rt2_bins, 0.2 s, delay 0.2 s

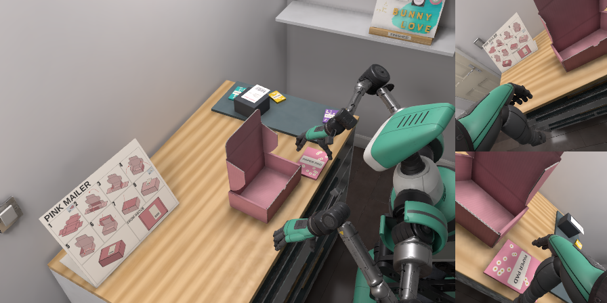R 470 -123 928, 0 0 -100, 97 -23 0, 96, tips 15 -20 119, 21 109 123, 4 113 122, -12 114 118, -28 111 97. L 443 366 1017, 0 0 -100, -100 8 0, 77, tips 15 -1 125, 21 -93 126, 4 -93 125, -12 -93 121, -28 -95 107. Base. Camera 310 1164 2173, 27 -68 -69, -95 -29 -8

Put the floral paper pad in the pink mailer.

0 129 128 122 128 128 128 1 128 128 128 128 128 128 128 128 128 128 128 128 128 128 128 128 128 128 128 128 128 50 128 128 128 128 128 128 128 128 128 128 128 128 128 128 128 128 128 128
